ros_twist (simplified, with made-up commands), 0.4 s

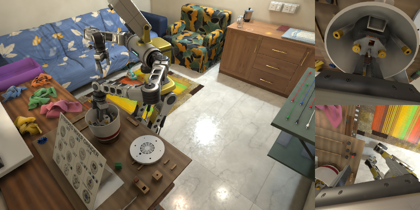R 299 -121 289, 0 0 -100, -71 -70 0, 102. L 472 225 188, 25 4 -97, -17 98 -1, 19. Base. Camera 546 1040 927, -37 -65 -67, -86 52 -3

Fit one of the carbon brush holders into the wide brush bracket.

right_twist: {linear: {x: 0.000, y: 0.000, z: 0.000}, angular: {x: 0.00, y: 0.00, z: 0.00}}
right_gripper: {position: 0.102}
left_twist: {linear: {x: 0.000, y: 0.001, z: -0.023}, angular: {x: 0.01, y: -0.01, z: 0.00}}
left_gripper: {position: 0.000}
cmd_vel: {linear: {x: 0.000, y: 0.000}, angular: {z: 0.000}}
